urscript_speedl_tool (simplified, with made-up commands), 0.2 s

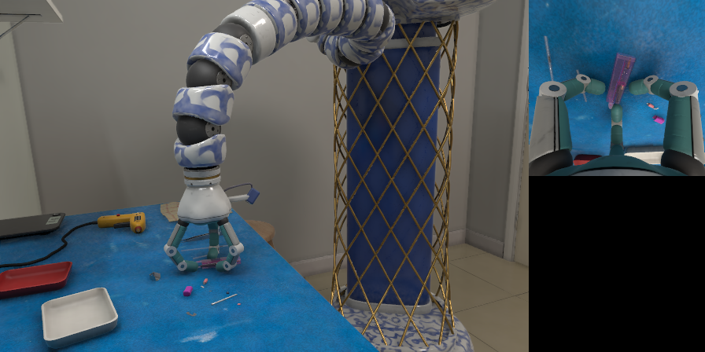R -109 290 637, 0 100 0, -7 0 -100, 38, tips 0 -27 132, 23 14 133, -24 14 133. Camera 290, -1 20 98, 100 4 0

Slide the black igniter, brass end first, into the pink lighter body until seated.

speedl(in_tool([-0.004, 0.002, -0.003, 0.00, 0.00, 0.00]), a=5)
rq_move(186)
set_thumb([0.000, 0.000, 0.000])
set_index([0.005, 0.000, -0.001])
set_middle([-0.007, 0.000, 0.001])
